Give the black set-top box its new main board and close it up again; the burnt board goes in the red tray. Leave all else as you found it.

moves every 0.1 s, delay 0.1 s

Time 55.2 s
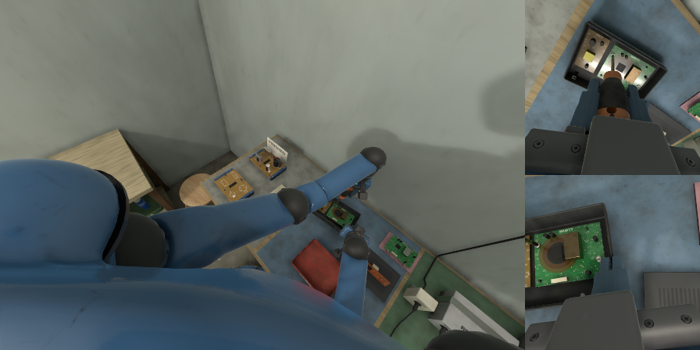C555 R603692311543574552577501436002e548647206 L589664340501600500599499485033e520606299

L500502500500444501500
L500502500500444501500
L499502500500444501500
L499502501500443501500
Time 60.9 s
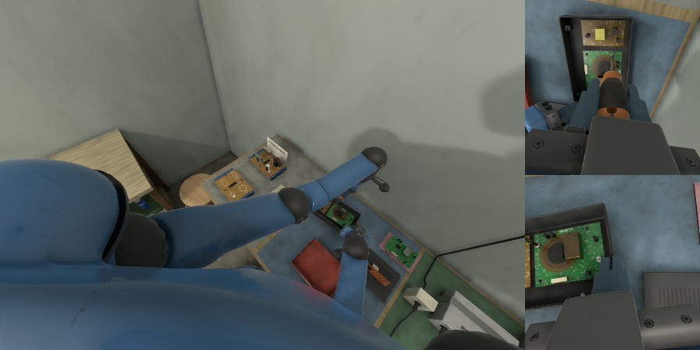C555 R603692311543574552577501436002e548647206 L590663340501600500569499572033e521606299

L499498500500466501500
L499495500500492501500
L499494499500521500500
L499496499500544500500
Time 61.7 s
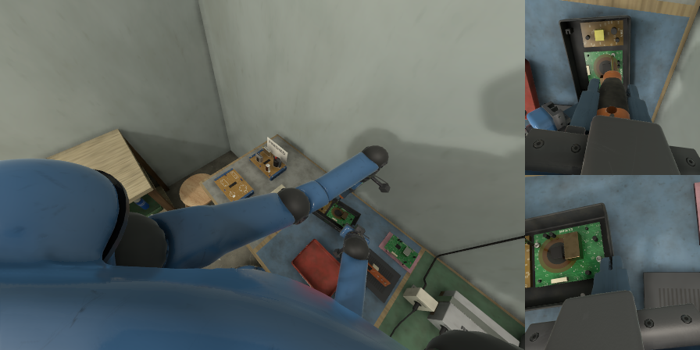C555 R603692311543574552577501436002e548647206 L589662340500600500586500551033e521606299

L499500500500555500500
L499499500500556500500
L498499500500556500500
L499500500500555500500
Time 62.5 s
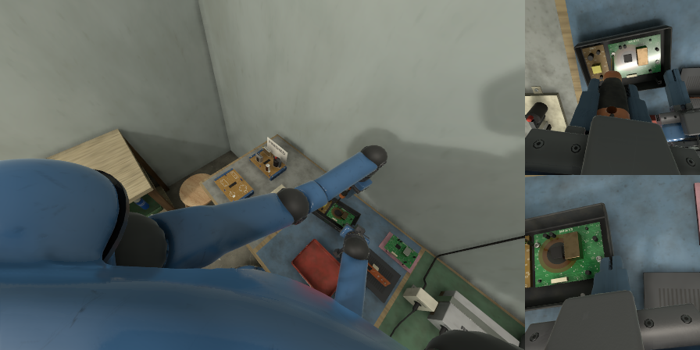C555 R603692311543574552577501436002e548647206 L589662340500600500538500408033e520606299

L500499501501555500500
L500499500500555500500
L501499501500556500500
L501499501500556500500
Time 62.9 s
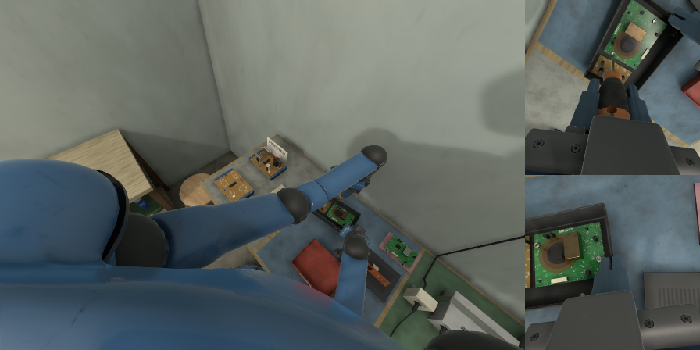C555 R603692311543574552577501436002e548647206 L589662340500600500455500410033e520606299

L501499500500556500500
L501499500500555500500
L501499500500555500500
L501500500500552500500
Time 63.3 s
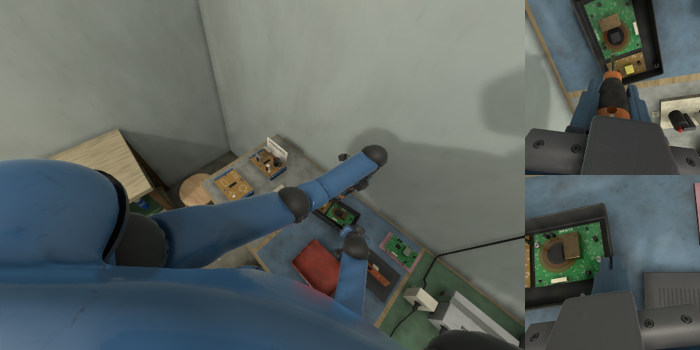C555 R603692311543574552577501436002e548647206 L589662341500600500401500485033e521605300

L500500500500532500500
L500499500500511500500
hold
hold
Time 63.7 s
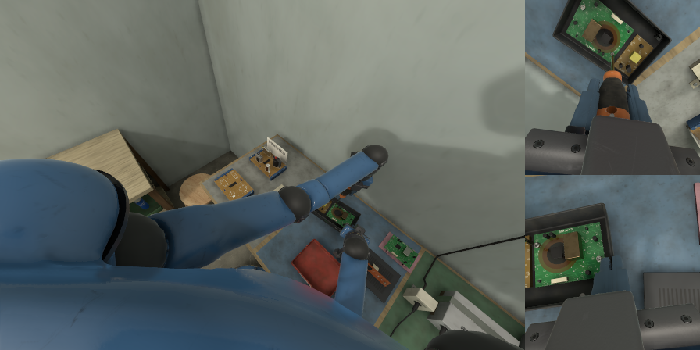C555 R603692311543574552577501436002e548647206 L589662341500600500403500525033e521605300

L500504499
L500508500500496500500
L499505500500477500500
L498503500500455500500
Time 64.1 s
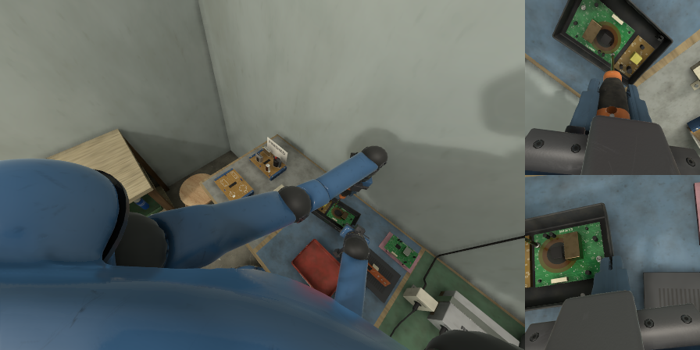C555 R603692311543574552577501436002e548647206 L590663341500600500403500522033e521604300

L498503500500446500500
L499503500500444500500
L499503499500443500500
L499503499501443500500
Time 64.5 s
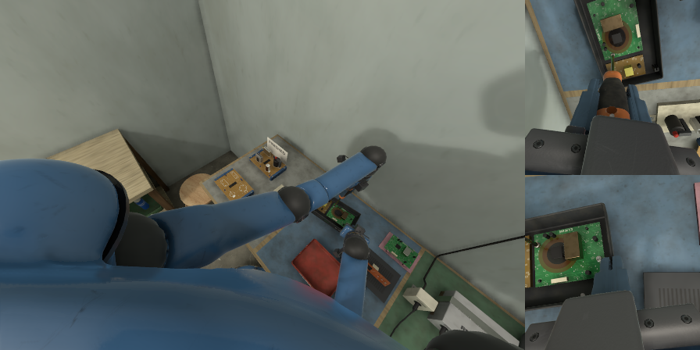C555 R603692311543574552577501436002e548647207 L589663341500600500413500450033e521605300

L499503499500444500500
L499503500500444500500
L499503500500444500500
L500503499500443500500
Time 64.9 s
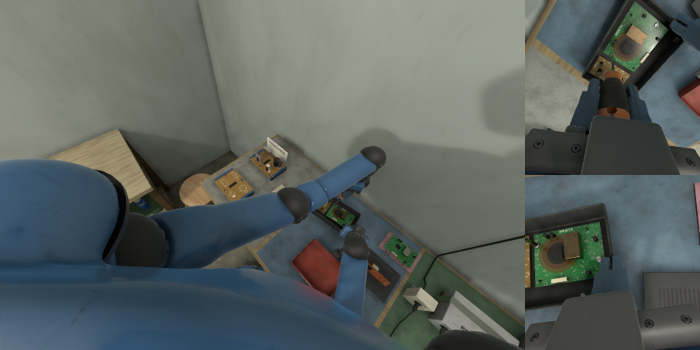C555 R603692311543574552577501436002e548647207 L589663340500600500481500402033e520606300

L500503499500444501500
L500503499500444501500
L500503499500444500500
L500503499501443500500
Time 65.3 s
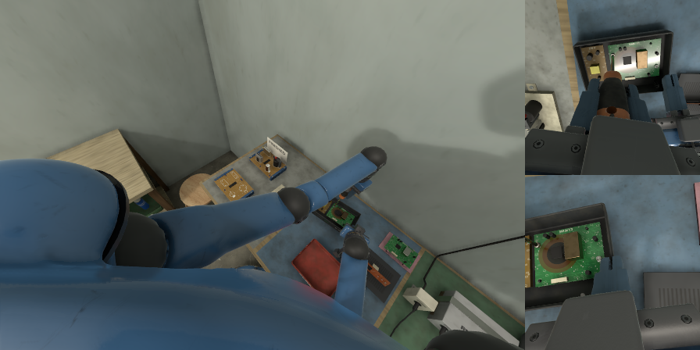C555 R603692311543574552577501436002e548647206 L589663340500600499570500429033e521606299

L500503500500443500500
L500503500500444500500
L500503500500444501500
L500503500500443501500
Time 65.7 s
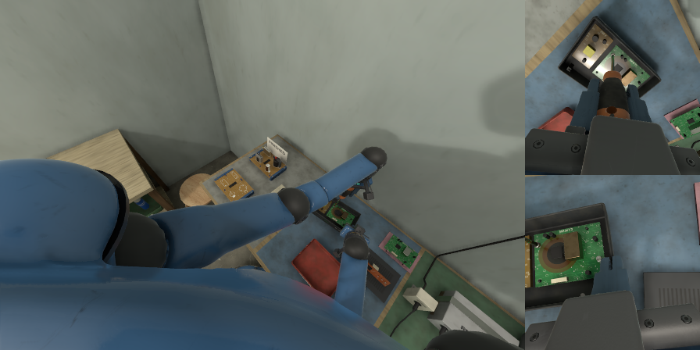C555 R603692311543574552577501436002e548647206 L590663340501600500600499495033e521606299

L500503501500444500500
L500503501500444500500
L500503501500443500500
L500502501500447501500
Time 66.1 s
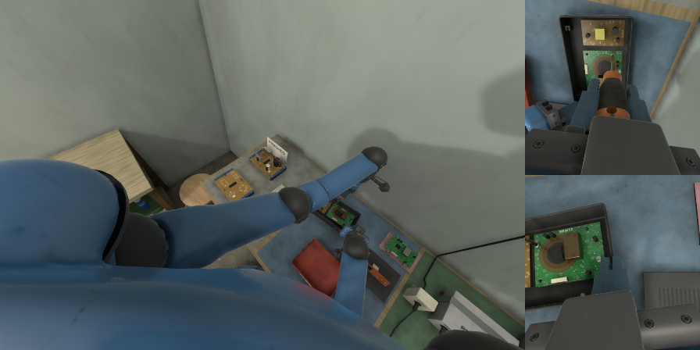C555 R603692311543574552577501436002e548647206 L590663340500600500561500580033e521605300

L500498500500468501500
L499495500500493500500
L499494499500521500500
L499497499500544500500
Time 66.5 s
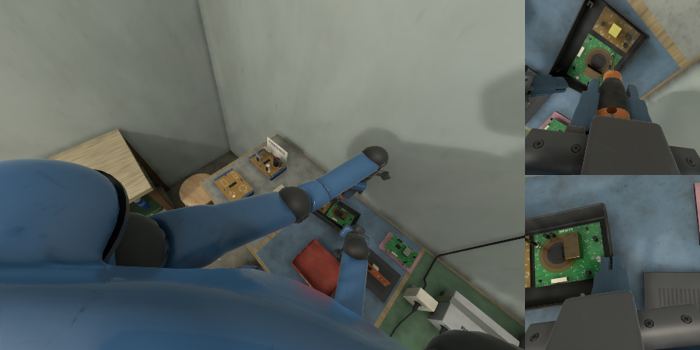C555 R603692311543574552577501436002e548647206 L590662340500600500532500595033e521605299

L499499499500554500500
L499499499500555500500
L499499499500556500500
L499499500500556500500
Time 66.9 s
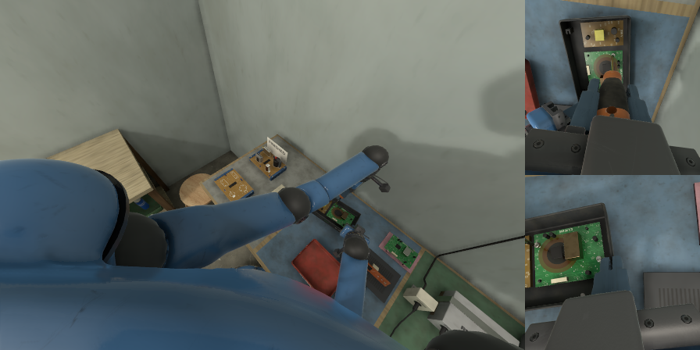C555 R603692311543574552577501436002e548647206 L589662340500600500591500542033e521606299

L499499500500556500500
L499499500500555500500
L499500500500555500500
L499500501500556500500
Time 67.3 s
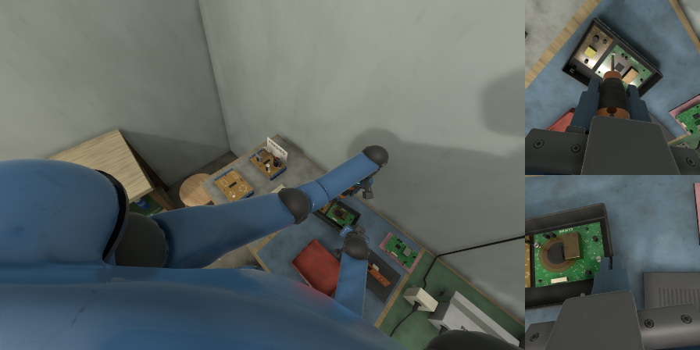C555 R603692311543574552577501436002e548647206 L589662340500600500595500468033e520606299

L499500501500556500500
L499499501500555500500
L500499501500555500500
L500499500500556500500
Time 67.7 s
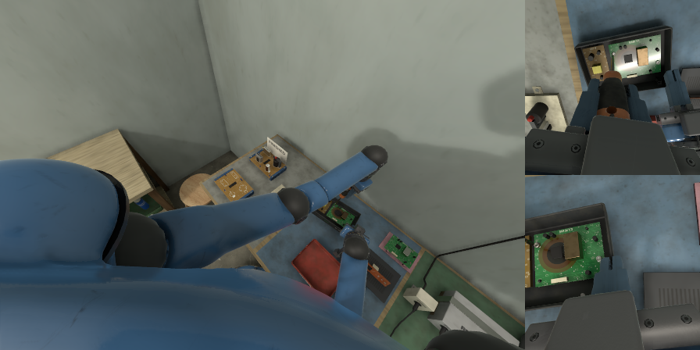C555 R603692311543574552577501436002e548647206 L589662340500600500538500408033e520606299

L500499500500556500500
L500500501500555500500
L500500501500555500500
L500499501500556500500
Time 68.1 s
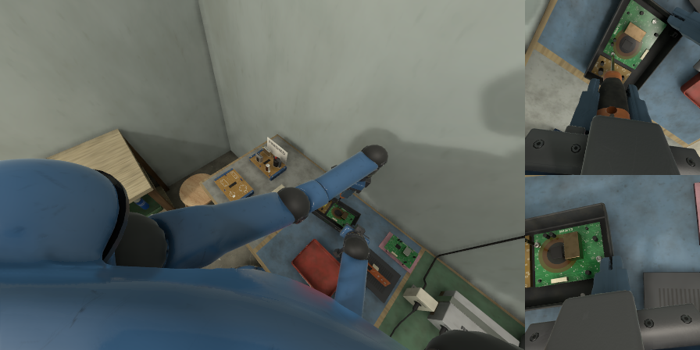C555 R603692311543574552577501436002e548647206 L589662340500600500455500410033e521605299

L501499500500556499500
L501499500500556499500
L501500500500556500500
L501500500500551500500
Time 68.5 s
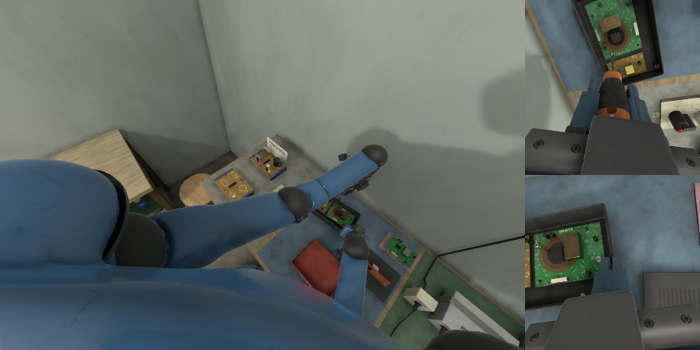C555 R603692311543574552577501436002e548647206 L589662341500600500401500486033e521605300

L500504500500531500500
L500507500500507500500
L499505500500478500500
L499503500500455500500
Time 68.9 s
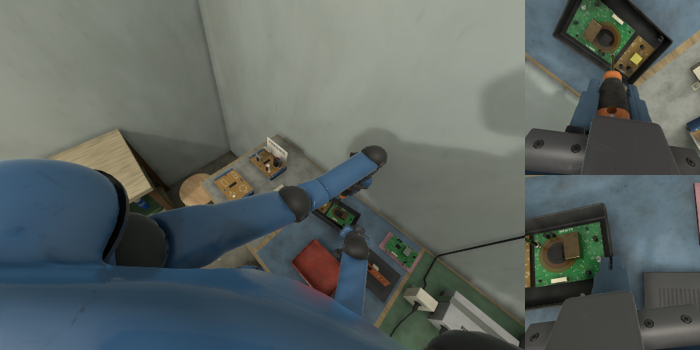C555 R603692311543574552577501436002e548647206 L590663341500600500402500517033e521604300

L498503500500446500500
L499503499501444500500
L499503499501443500500
L499503500500443500500
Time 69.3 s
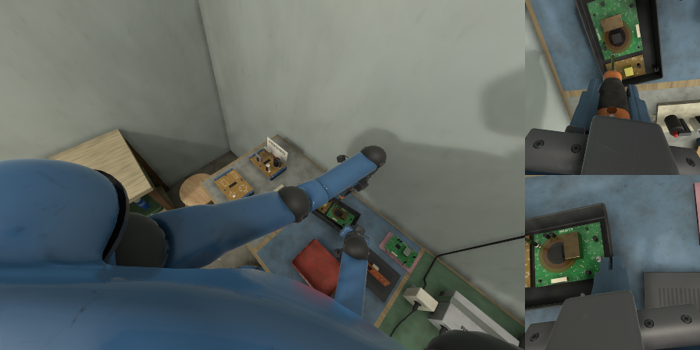C555 R603692311543574552577501436002e548647206 L589663341500600500419500441033e521605300

L499503500500443500500
L499503499500443500500
L499503499501443500500
L500503499500443500500
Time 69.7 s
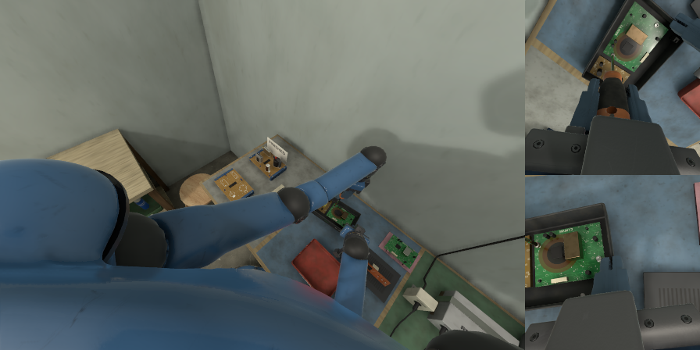C555 R603692311543574552577501436002e548647206 L589663340500600500492500400033e520606299

L500503500500444500500
L500503500500444500500
L500503500500443500500
L500503500500443501500
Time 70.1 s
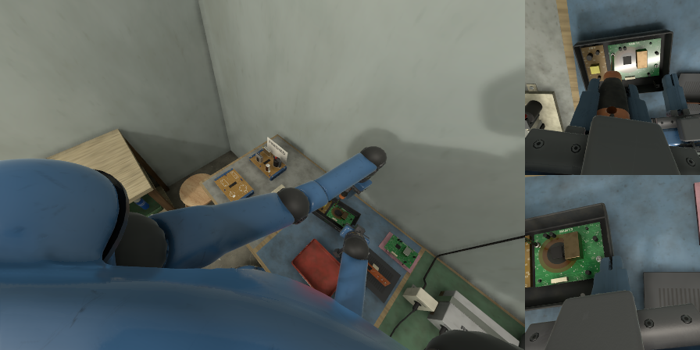C555 R603692311543574552577501436002e548647206 L589663340500600499562499421033e520606299

L500503500501443501500
L500503500501443501500
L500503500500443500500
L500503500500443500500
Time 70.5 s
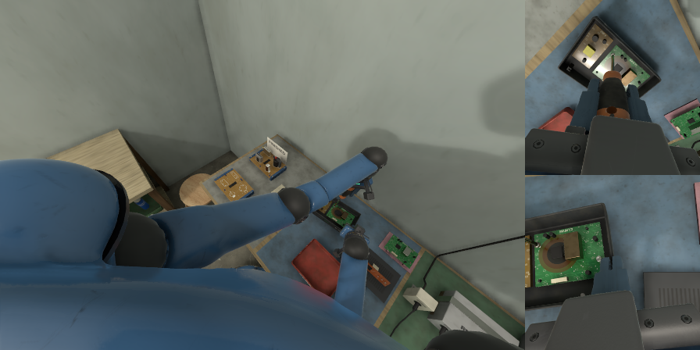C555 R603692311543574552577501436002e548647206 L590663340500600500600500506033e521606299

L500503500500443501500
L500503501500443501500
L500503501500443500500
L499503500500448500500
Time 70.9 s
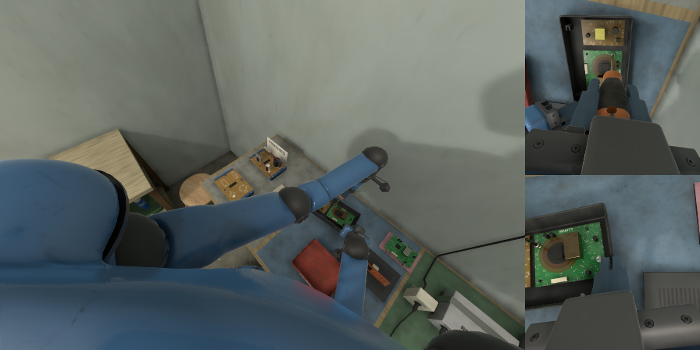C555 R603692311543574552577501436002e548647206 L590663340500600500569500573033e521605299

L499503500500468500500
L499503500500488501500
hold
hold
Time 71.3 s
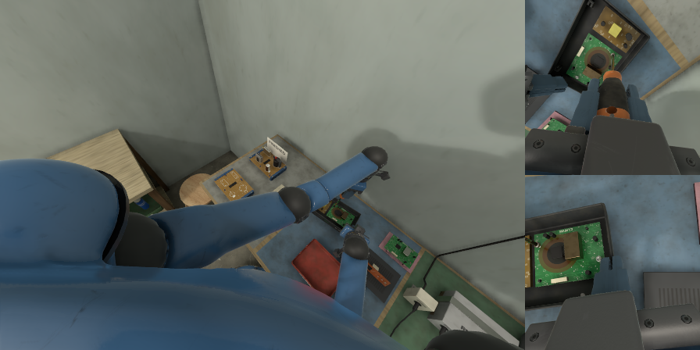C555 R603692311543574552577501436002e548647206 L590663340500600500526500597033e521605300

L499498500
L499495500500503500500
L499495499500523500500
L499497499500545500500
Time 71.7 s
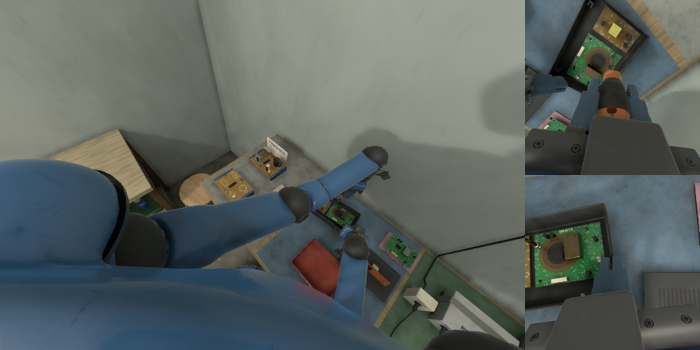C555 R603692311543574552577501436002e548647206 L590662340500600500532500595033e521605299

L499498499500554500500
L499499499500555500500
L499500499500555500500
L499499499500556500500
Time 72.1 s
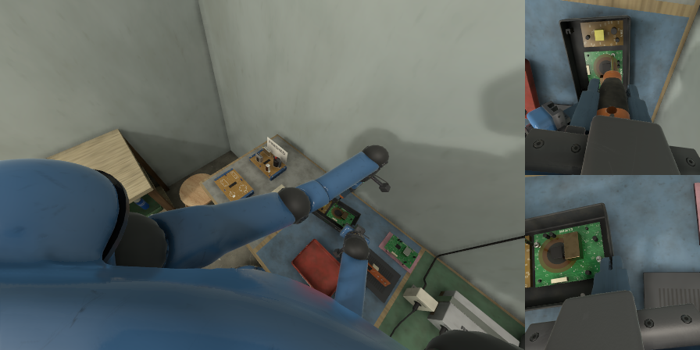C555 R603692311543574552577501436002e548647206 L589662340500600500591500542033e521606299

L499499500500556500500
L499500500500556500500
L499500500500556500500
L499499500500555500500
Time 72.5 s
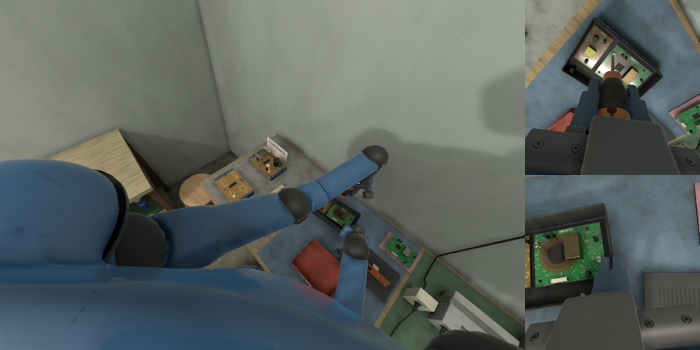C555 R603692311543574552577501436002e548647206 L589662340500600500591500458033e520606299

L499499501500556500500
L499500501500556500500
L500500501500556500500
L500499501500556500500
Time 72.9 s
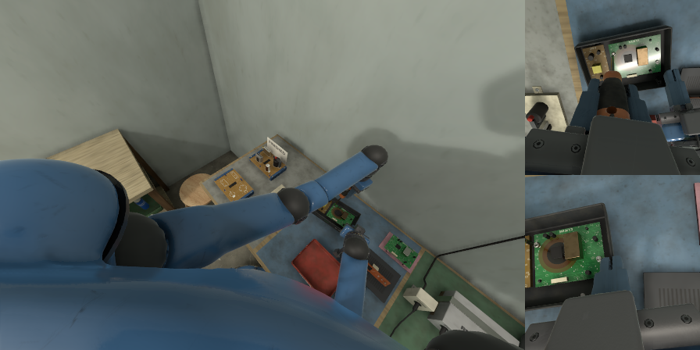C555 R603692311543574552577501436002e548647206 L589662340500600500538500408033e520606299

L500499501500555500500
L500499501500555500500
L500499501500556499500
L501499501500555499500
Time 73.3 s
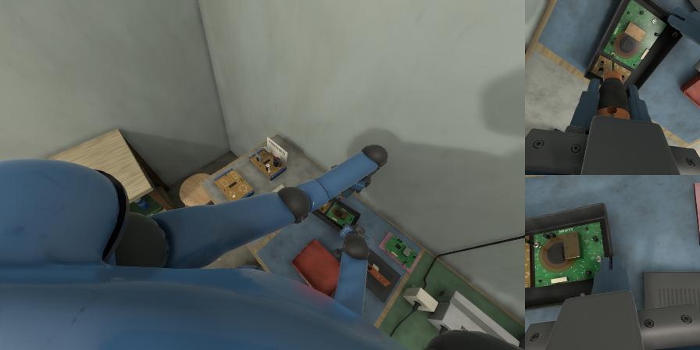C555 R603692311543574552577501436002e548647206 L589662341500600500446500416033e520606300

L501500500500555500500
L501499500501556500500
L501499500501556500500
L500501499500552500500
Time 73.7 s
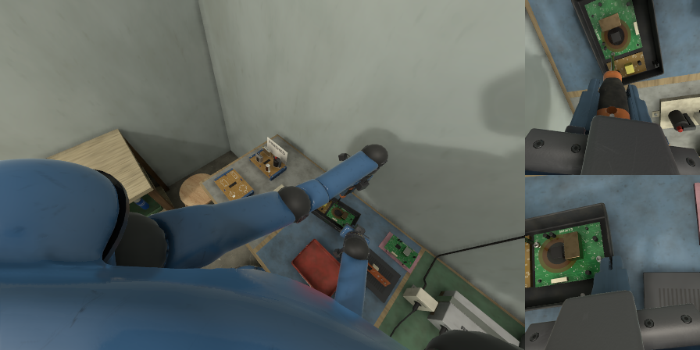C555 R603692311543574552577501436002e548647206 L589662341500600500403500475033e521605300

L500504499500532500500
L500507500500507500500
L500505500500478500500
L499503500500455500500
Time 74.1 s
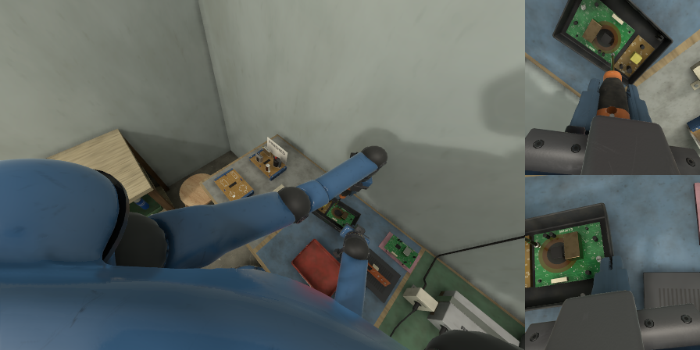C555 R603692311543574552577501436002e548647206 L590663341500600500403500523033e521605299

L498503500500446500500
L498503500500444500500
L499503500500443500500
L499503500500443500500
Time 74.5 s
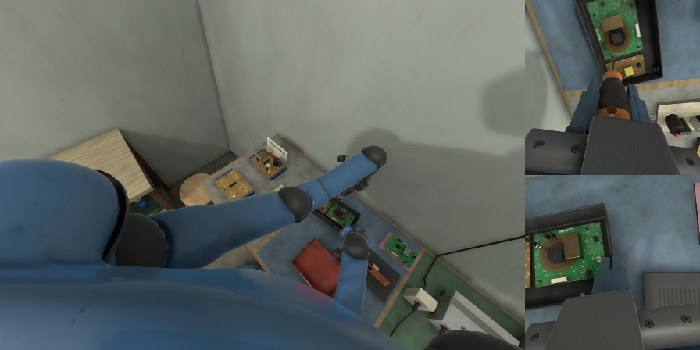C555 R603692311543574552577501436002e548647206 L589663341500600500413500451033e521605300

L499503499500444500500
L499503499500444500500
L499503499500443500500
L500503499500444500500
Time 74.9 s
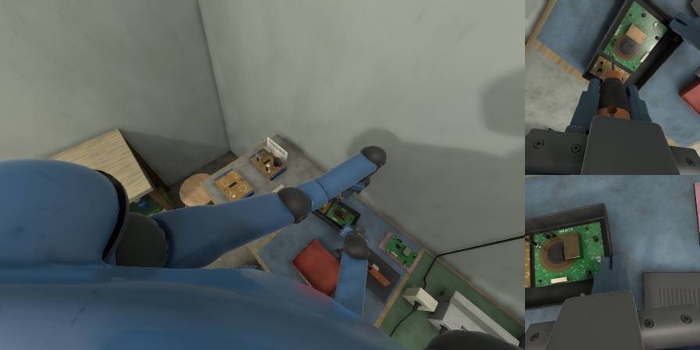C555 R603692311543574552577501436002e548647206 L589663340500600500491500400033e520606299

L500503499500444500500
L500503499500443500500
L500503500500443500500
L500503500500444501500
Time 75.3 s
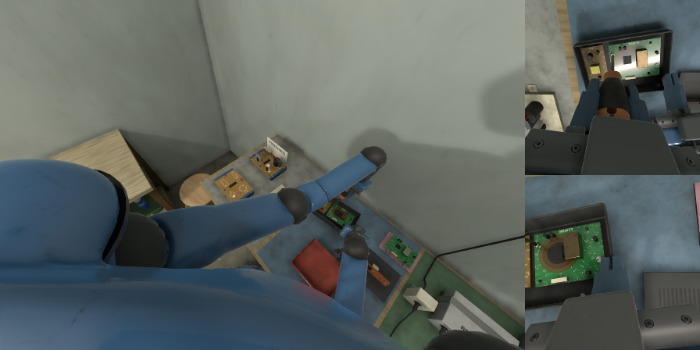C555 R603692311543574552577501436002e548647206 L589663340500600500561499421033e520606299

L500503500500444501500
L500503500500447500500
L500503500501467500500
L499503500500488501500
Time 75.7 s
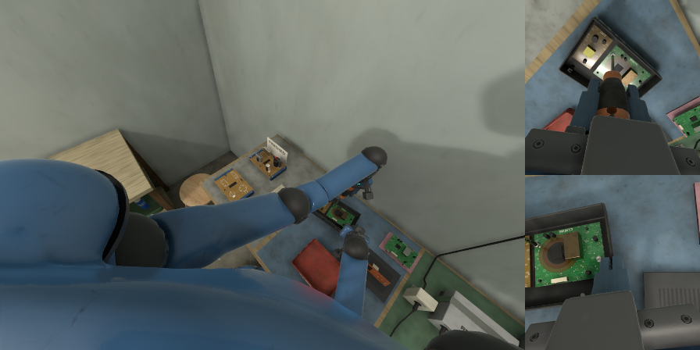C555 R603692311543574552577501436002e548647206 L590663340501600500600499491033e521606299

L499503500
hold
L499502500501501500500
L499501499501506500500
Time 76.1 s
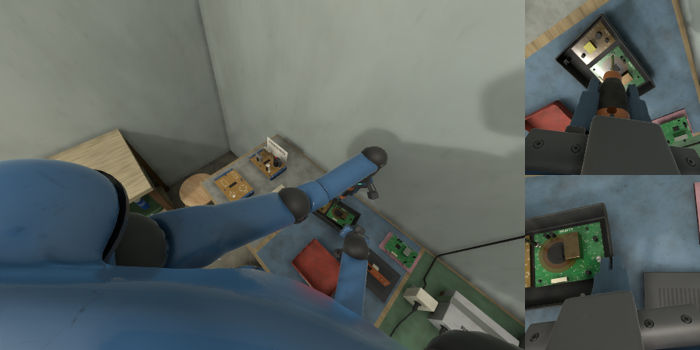C555 R603692311543574552577501436002e548647206 L590663340500600500600500501033e521606299

L499499499500511501500
L500497500500509501500
L500494500500505500500
L499488499500515500500
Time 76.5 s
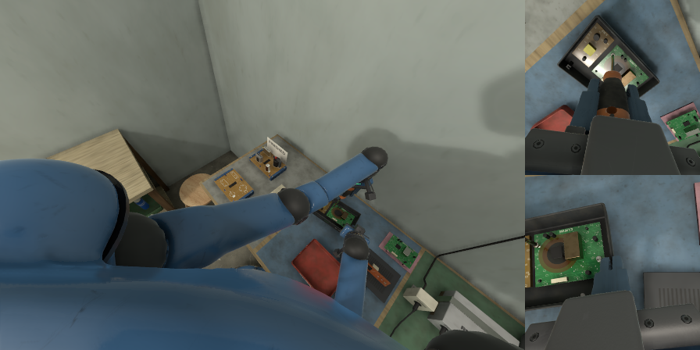C555 R603692311543574552577501436002e548647206 L589663339500600500599500489033e521606299

L499484499500529500500
L501487496500541500500
L504493491500549500500
L506497487500553500500
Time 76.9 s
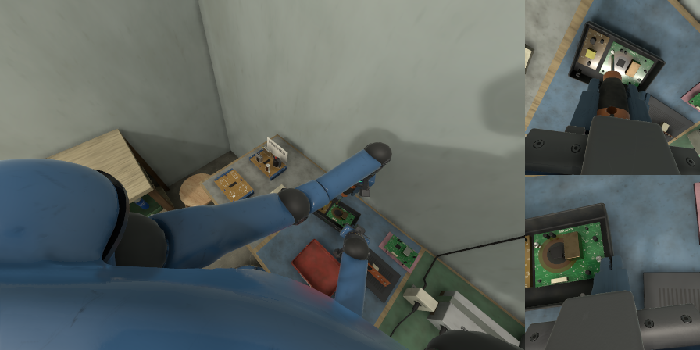C555 R603692311543574552577501436002e548647206 L590657339500600500587500450033e521606298

L507499485500554500500
L508500484500554500500
L508500484500554500500
L508500484500554500500
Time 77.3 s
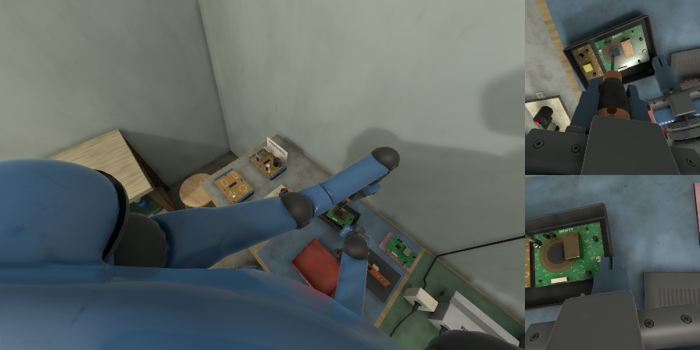C555 R603692311543574552577501436002e548647206 L593657332500600500512500401033e523606295

L508499484500554500500
L509499484500554500500
L509499484500553500500
L509499484500554499500
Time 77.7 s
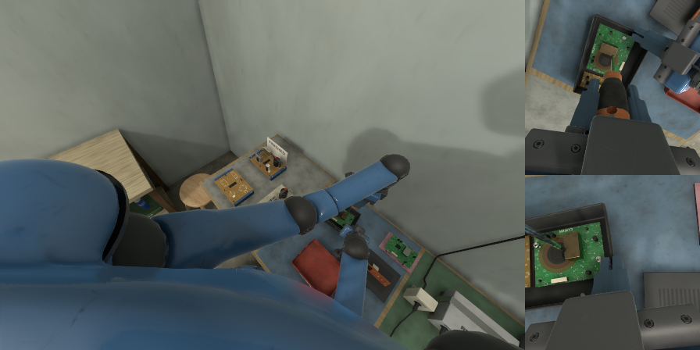C555 R603692311543574552577501436002e548647206 L596657325500600500443499418033e524606292

L509500484500554499500
L507504488500554500500
L505507492500552500500
L503509497500545499500
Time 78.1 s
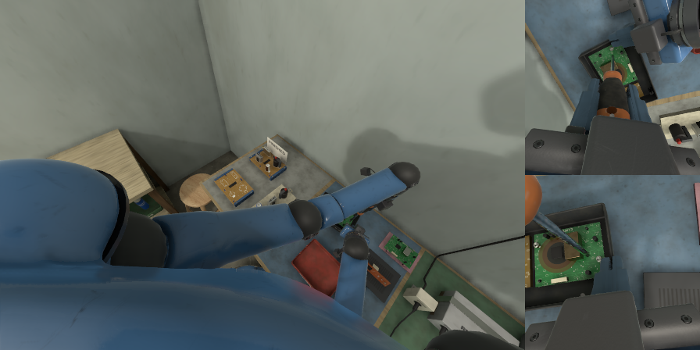C555 R603692311543574552577501436002e548647206 L601658319500600500400500497033e527604289

L501509499500536500500
L500505500500521500500
hold
hold
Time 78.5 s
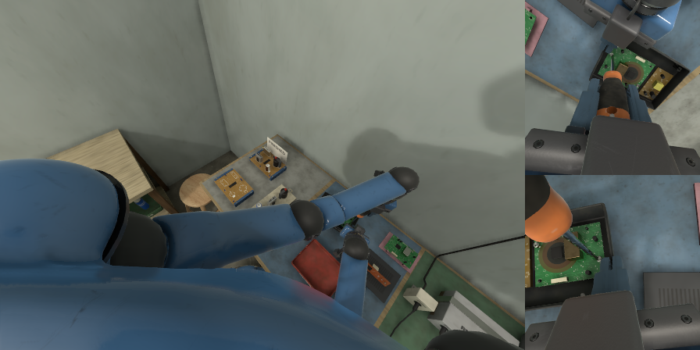C555 R603692311543574552577501436002e548647206 L601661318500600500408500539033e527604288

hold
L501503501
L502506501
L501507501
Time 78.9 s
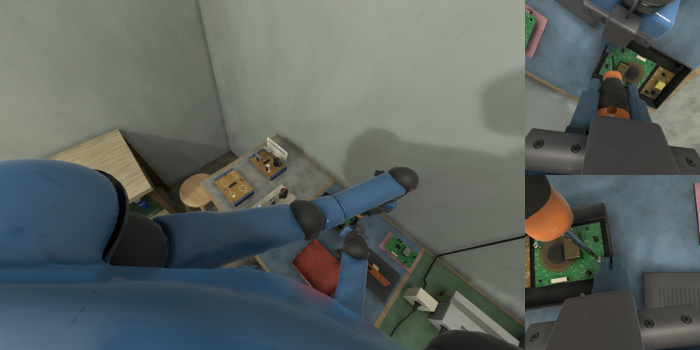C555 R603692311543574552577501436002e548647206 L601662318500600500408500540033e527604289

L500507500501496500500
L500504500501477500500
L499504500500456500500
L499504501500446500500
